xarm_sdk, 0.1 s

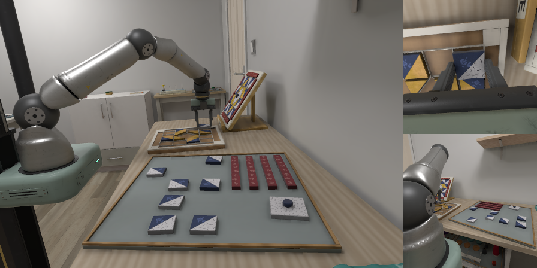R 547 414 48, 0 0 -100, 100 -1 0, 51. Base. Camera 502 -781 337, 2 96 -27, 100 -4 -7
arm.set_servo_cartesian([547.2, 413.6, 47.8, -179.9, -0.2, 89.4])
arm.set_gripper_position(394)
base.move(0.0, 0.0, 0.0)

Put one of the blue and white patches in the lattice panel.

arm.set_servo_cartesian([547.3, 413.4, 46.9, -179.9, -0.2, 89.4])
arm.set_gripper_position(378)
base.move(-0.1, 0.2, 0.0)
